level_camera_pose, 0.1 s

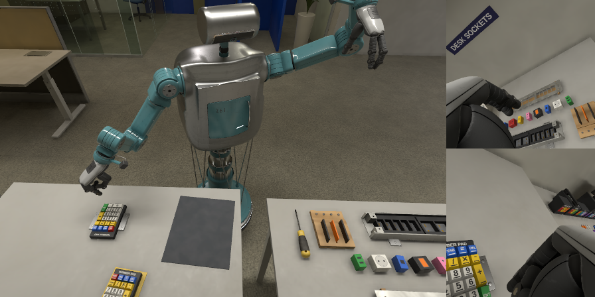R -446 701 521, -1 100 -1, -84 -1 -55, 0, tips 21 44 80, 17 48 125, 6 43 75. L 423 290 734, 0 100 0, -35 0 94, 96, tips 15 12 123, 21 -106 124, 4 -106 125. Base. Camera 819, 0 68 73, 100 0 0
R389675380499600499416499445000t500500500i500500500m500500500 L606572434500600500465500594096t500500500i500500500m500500500 B500500500

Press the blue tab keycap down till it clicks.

R392673384500600500416500445000i500499499
